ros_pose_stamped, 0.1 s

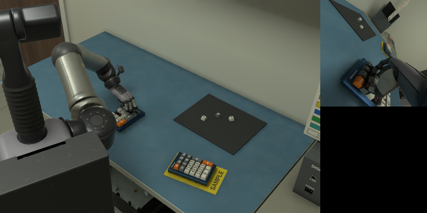R 401 -395 828, -11 -5 -99, -94 -33 13, 6, tips 14 27 88, 15 54 92, 6 37 62, -8 34 55. Base. Camera -682 65 1787, 68 -38 -62, -48 -88 1
pose: {position: {x: 0.4009, y: -0.3948, z: 0.8284}, orientation: {x: 0.814, y: -0.578, z: -0.032, w: 0.055}}
gripper: {position: 0.0060}
thumb: {thumb_x: 0.0140, thumb_y: 0.0267, thumb_z: 0.0877}
index: {index_x: 0.0150, index_y: 0.0540, index_z: 0.0918}
middle: {middle_x: 0.0055, middle_y: 0.0367, middle_z: 0.0620}
ring: {ring_x: -0.0084, ring_y: 0.0336, ring_z: 0.0550}
base: {forward: 0.0000, left: 0.0000, turn_left: 0.000}

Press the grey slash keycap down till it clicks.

pose: {position: {x: 0.3971, y: -0.3958, z: 0.8334}, orientation: {x: 0.812, y: -0.579, z: -0.040, w: 0.057}}
gripper: {position: 0.0109}
thumb: {thumb_x: 0.0150, thumb_y: 0.0217, thumb_z: 0.0926}
index: {index_x: 0.0150, index_y: 0.0534, index_z: 0.0919}
middle: {middle_x: 0.0055, middle_y: 0.0368, middle_z: 0.0614}
ring: {ring_x: -0.0084, ring_y: 0.0336, ring_z: 0.0551}
